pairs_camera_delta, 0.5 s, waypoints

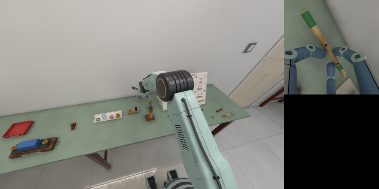R -2 9 912, -10 30 95, 75 -60 27, 20, tips 0 -21 133, 10 6 148, -19 9 133. Base. Camera 698, 0 -72 -70

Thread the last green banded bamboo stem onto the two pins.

position x=+7 y=-6 z=-11 rotation rx=+0.0 ry=-1.4 rz=-3.5 grip=-14 thumb thumb_x=+0 thumb_y=+0 thumb_z=+0 index index_x=-6 index_y=-4 index_z=-3 middle middle_x=+1 middle_y=+2 middle_z=+0 | base forward=+0 left=-1 turn_left=+0.0
